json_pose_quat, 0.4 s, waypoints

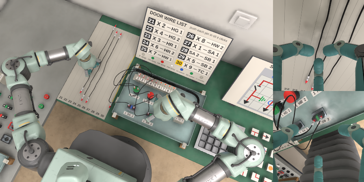R 390 -105 210, -2 17 -98, -86 -50 -7, 78, tips 0 -47 147, 41 24 147, -41 23 146. L 502 324 34, 0 0 -100, 72 -70 0, 18, tips 0 17 133, 14 -9 133, -15 -9 132. Base. Camera 191 -98 1196, 24 11 -96, 41 -91 0
{"right": {"position": [0.390, -0.105, 0.210], "rotation": [0.070, -0.864, 0.495, 0.053], "gripper": 0.078, "thumb": [0.000, -0.047, 0.147], "index": [0.041, 0.024, 0.147], "middle": [-0.041, 0.023, 0.146]}, "left": {"position": [0.502, 0.324, 0.034], "rotation": [0.000, 0.921, 0.390, -0.002], "gripper": 0.018, "thumb": [0.000, 0.017, 0.133], "index": [0.014, -0.009, 0.133], "middle": [-0.015, -0.009, 0.132]}, "base": [0.000, 0.000, 0.000]}

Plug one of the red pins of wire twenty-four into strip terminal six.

{"right": {"position": [0.390, -0.110, 0.251], "rotation": [0.094, -0.862, 0.494, 0.064], "gripper": 0.077, "thumb": [0.000, -0.046, 0.147], "index": [0.040, 0.023, 0.147]}, "left": {"position": [0.503, 0.323, 0.003], "rotation": [-0.001, 0.961, 0.276, 0.001], "index": [0.015, -0.009, 0.133], "middle": [-0.014, -0.008, 0.132]}}
